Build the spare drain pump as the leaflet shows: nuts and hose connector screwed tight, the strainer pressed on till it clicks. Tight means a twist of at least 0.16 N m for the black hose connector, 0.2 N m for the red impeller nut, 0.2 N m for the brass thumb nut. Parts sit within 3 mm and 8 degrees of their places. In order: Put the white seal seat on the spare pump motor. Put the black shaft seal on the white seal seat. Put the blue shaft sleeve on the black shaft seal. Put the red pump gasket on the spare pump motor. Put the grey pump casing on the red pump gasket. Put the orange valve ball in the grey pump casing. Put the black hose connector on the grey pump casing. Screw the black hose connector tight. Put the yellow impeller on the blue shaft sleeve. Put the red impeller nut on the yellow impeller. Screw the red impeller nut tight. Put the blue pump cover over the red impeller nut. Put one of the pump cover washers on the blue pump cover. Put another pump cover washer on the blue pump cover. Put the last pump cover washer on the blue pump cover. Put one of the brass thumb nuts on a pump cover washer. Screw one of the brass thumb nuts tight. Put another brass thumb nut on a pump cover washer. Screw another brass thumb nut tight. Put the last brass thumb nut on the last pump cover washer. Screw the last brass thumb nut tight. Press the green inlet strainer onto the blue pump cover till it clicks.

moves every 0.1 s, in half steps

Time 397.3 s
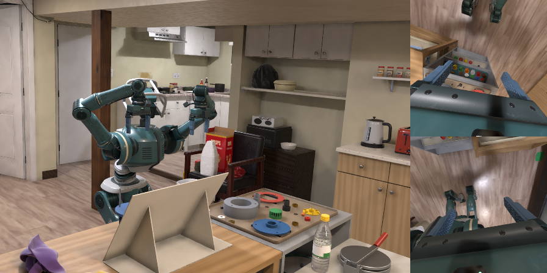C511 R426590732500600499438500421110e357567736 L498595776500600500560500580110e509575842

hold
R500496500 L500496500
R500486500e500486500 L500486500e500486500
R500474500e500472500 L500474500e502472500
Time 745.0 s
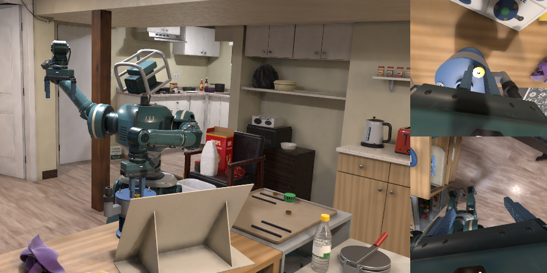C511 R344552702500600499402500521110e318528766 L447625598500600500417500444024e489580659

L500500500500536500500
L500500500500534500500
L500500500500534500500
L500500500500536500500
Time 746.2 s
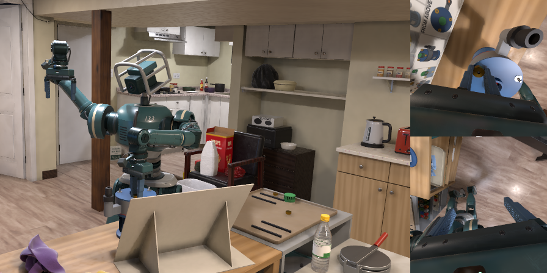C511 R344552702500600499402500521110e318528766 L447625598500600500432500573024e489579659

L500500500500610500500
L500500500498610500500
L500500500498608500500
L500500500500608500500
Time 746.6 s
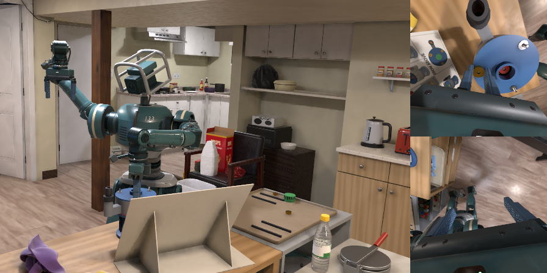C511 R344552702500600499402500521110e318528766 L447625598500600500506500600024e489579659

L500500500498608500500
L500500500498610500500
L500502500498610500500
L500502500498610500500
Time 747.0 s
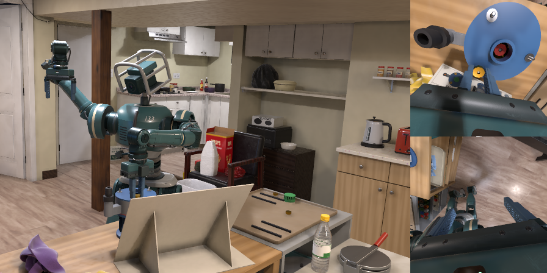C511 R344552702500600499402500521110e318528766 L447625598500600500576500565024e489579659

L500502500500608500500
L500502500500608498500
L500502500499610498500
L500502500498602500500
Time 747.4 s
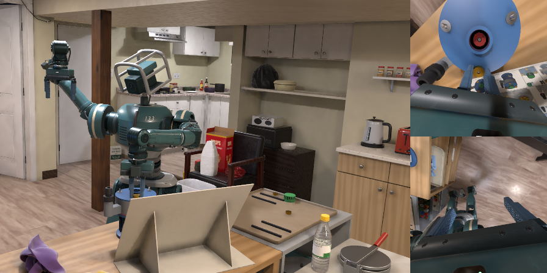C511 R344552702500600499402500521110e318528766 L447625598500600500599500490024e489579659

L500502500500564500500
L500502500500524500500
hold
hold
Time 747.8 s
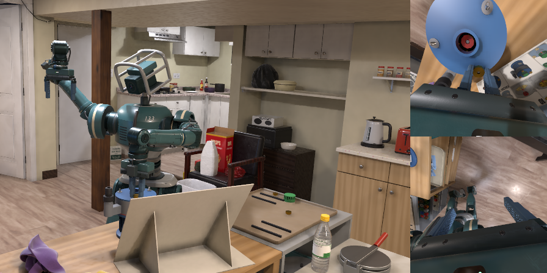C511 R344552702500600499402500521110e318528766 L447625598500600500592500462024e489579659

L500500500500456500514
L500500500502410500511
L500500500502392500500
L500500500500392500500
